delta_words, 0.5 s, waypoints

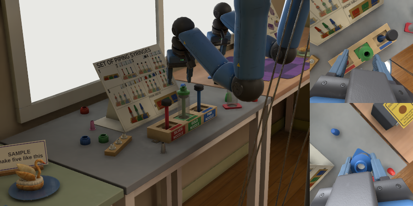R 252 512 2081, -8 94 33, 95 -2 30, 45. L 73 500 1714, -6 92 40, 99 -1 16, 62. Base. Camera 1554, -1 33 95, 100 3 0

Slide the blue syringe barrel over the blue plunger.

R left 47 up 52 near 123 tipnear 1 ccw 40 tipleft 2 close 10 L left 100 down 22 near 95 tipnear 3 ccw 17 tipright 2 close 28 B500500500
